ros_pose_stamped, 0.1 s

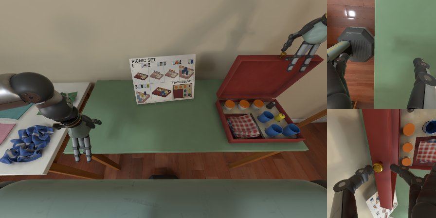R 657 -579 376, 32 0 -95, -95 1 -32, 34, tips 0 -27 145, 23 102 130, 0 25 146, -23 95 136. L 337 323 153, 0 1 -100, 100 0 0, 126, tips 0 76 144, 23 -103 129, 0 -74 146, -23 -103 129. Base. Head 0 54. Camera 127 -1 670, 58 0 -81, 0 -100 0
right_pose: {position: {x: 0.6573, y: -0.5787, z: 0.3765}, orientation: {x: -0.693, y: 0.703, z: -0.114, w: 0.113}}
right_gripper: {position: 0.0337}
right_thumb: {thumb_x: 0.0000, thumb_y: -0.0267, thumb_z: 0.1451}
right_index: {index_x: 0.0230, index_y: 0.1020, index_z: 0.1298}
right_middle: {middle_x: 0.0000, middle_y: 0.0247, middle_z: 0.1464}
right_ring: {ring_x: -0.0230, ring_y: 0.0946, ring_z: 0.1359}
left_pose: {position: {x: 0.3372, y: 0.3226, z: 0.1527}, orientation: {x: -0.709, y: -0.705, z: 0.000, w: 0.004}}
left_gripper: {position: 0.1261}
left_thumb: {thumb_x: 0.0000, thumb_y: 0.0758, thumb_z: 0.1443}
left_index: {index_x: 0.0230, index_y: -0.1029, index_z: 0.1289}
left_middle: {middle_x: 0.0000, middle_y: -0.0742, middle_z: 0.1465}
left_ring: {ring_x: -0.0230, ring_y: -0.1027, ring_z: 0.1291}
base: {forward: 0.0000, left: 0.0000, turn_left: 0.000}
head: {pan: -0.001, tilt: 0.948}

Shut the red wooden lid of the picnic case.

right_pose: {position: {x: 0.6582, y: -0.5785, z: 0.3716}, orientation: {x: -0.693, y: 0.703, z: -0.114, w: 0.113}}
right_gripper: {position: 0.0340}
right_thumb: {thumb_x: 0.0000, thumb_y: -0.0271, thumb_z: 0.1450}
right_index: {index_x: 0.0230, index_y: 0.1028, index_z: 0.1293}
right_middle: {middle_x: 0.0000, middle_y: 0.0240, middle_z: 0.1467}
right_ring: {ring_x: -0.0230, ring_y: 0.0993, ring_z: 0.1313}
left_pose: {position: {x: 0.3374, y: 0.3227, z: 0.1525}, orientation: {x: -0.709, y: -0.705, z: 0.000, w: 0.003}}
left_thumb: {thumb_x: 0.0000, thumb_y: 0.0756, thumb_z: 0.1444}
left_index: {index_x: 0.0230, index_y: -0.1028, index_z: 0.1290}
left_middle: {middle_x: 0.0000, middle_y: -0.0741, middle_z: 0.1466}
left_ring: {ring_x: -0.0230, ring_y: -0.1022, ring_z: 0.1292}
base: {forward: 0.0000, left: -0.0001, turn_left: 0.000}
